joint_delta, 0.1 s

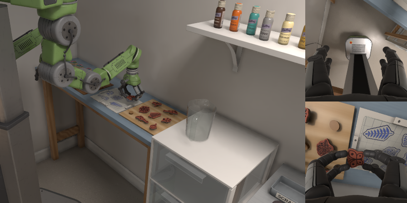R joints 17 -10 58 58 50 -134 -47, 486 -326 49, 0 0 -100, 19 98 0, 33, tips 18 -25 130, 18 23 130, -18 22 130, -18 -23 131. L joints -33 -56 93 80 110 159 -127, 314 46 148, 0 0 -100, 0 -100 0, 126, tips 18 74 147, 18 -74 147, -18 -74 147, -18 74 147. Torso joints 715. Base. Camera -806 -842 784, 84 26 -47, 33 -94 7

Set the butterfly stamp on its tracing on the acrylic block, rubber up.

R476563432502491508261485t500504498i500492496m500491496r500509496 L500499505498499502498500 B500500500
